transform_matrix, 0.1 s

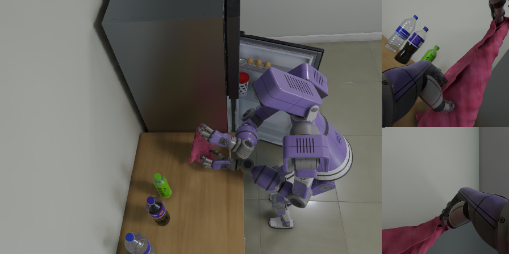R 502 68 1209, 82 -57 -5, 38 48 79, 0, tips 15 39 125, 21 51 126, 9 53 127, -13 47 122. L 496 58 964, 79 -60 -14, -61 -73 -29, 48, tips 15 -15 124, 21 -78 125, 4 -78 125, -12 -79 122. Camera 285 829 2410, 18 -53 -83, -98 -15 -12
right matrix: 0.422 0.385 0.821 0.502 0.665 0.484 -0.568 0.068 -0.616 0.786 -0.052 1.209; gripper: 0.000; thumb: 0.015 0.039 0.125; index: 0.021 0.051 0.126; middle: 0.009 0.053 0.127; ring: -0.013 0.047 0.122
left matrix: -0.075 -0.615 0.785 0.496 -0.314 -0.733 -0.604 0.058 0.946 -0.292 -0.138 0.964; gripper: 0.048; thumb: 0.015 -0.015 0.124; index: 0.021 -0.078 0.125; middle: 0.004 -0.078 0.125; ring: -0.012 -0.079 0.122

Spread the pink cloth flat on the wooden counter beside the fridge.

right matrix: 0.422 0.385 0.821 0.502 0.665 0.484 -0.569 0.068 -0.617 0.786 -0.052 1.209; thumb: 0.021 0.084 0.099; index: 0.018 0.024 0.111; middle: 0.005 0.039 0.118
left matrix: -0.075 -0.614 0.785 0.495 -0.314 -0.733 -0.604 0.058 0.946 -0.292 -0.138 0.964; index: 0.021 -0.078 0.126; middle: 0.004 -0.077 0.125
